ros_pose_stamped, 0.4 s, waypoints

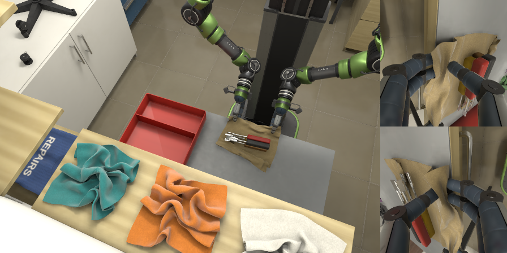R 280 -109 24, 58 3 -81, -81 2 -58, 9, tips 0 -13 145, 12 13 147, -12 12 147. L 280 66 23, 59 -2 -81, 81 2 59, 11, tips 0 15 145, 12 -14 146, -12 -14 147. Base. Camera 951 33 1183, -42 -24 -88, -38 92 -8
right_pose: {position: {x: 0.2800, y: -0.1093, z: 0.0242}, orientation: {x: -0.670, y: 0.677, z: -0.203, w: 0.227}}
right_gripper: {position: 0.0089}
right_thumb: {thumb_x: 0.0000, thumb_y: -0.0135, thumb_z: 0.1452}
right_index: {index_x: 0.0115, index_y: 0.0128, index_z: 0.1466}
right_middle: {middle_x: -0.0115, middle_y: 0.0123, middle_z: 0.1466}
left_pose: {position: {x: 0.2802, y: 0.0665, z: 0.0235}, orientation: {x: 0.667, y: 0.678, z: 0.208, w: 0.229}}
left_gripper: {position: 0.0113}
left_thumb: {thumb_x: 0.0000, thumb_y: 0.0145, thumb_z: 0.1453}
left_index: {index_x: 0.0115, index_y: -0.0140, index_z: 0.1465}
left_middle: {middle_x: -0.0115, middle_y: -0.0138, middle_z: 0.1467}
base: {forward: 0.0000, left: 0.0000, turn_left: 0.000}

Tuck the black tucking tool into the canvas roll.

right_pose: {position: {x: 0.2834, y: -0.1091, z: 0.0264}, orientation: {x: -0.673, y: 0.681, z: -0.192, w: 0.216}}
right_gripper: {position: 0.0000}
right_thumb: {thumb_x: 0.0000, thumb_y: -0.0067, thumb_z: 0.1453}
right_index: {index_x: 0.0115, index_y: 0.0050, index_z: 0.1466}
right_middle: {middle_x: -0.0115, middle_y: 0.0046, middle_z: 0.1467}
left_pose: {position: {x: 0.2831, y: 0.0663, z: 0.0258}, orientation: {x: 0.672, y: 0.681, z: 0.195, w: 0.218}}
left_gripper: {position: 0.0002}
left_thumb: {thumb_x: 0.0000, thumb_y: 0.0077, thumb_z: 0.1453}
left_index: {index_x: 0.0115, index_y: -0.0062, index_z: 0.1466}
left_middle: {middle_x: -0.0115, middle_y: -0.0061, middle_z: 0.1468}
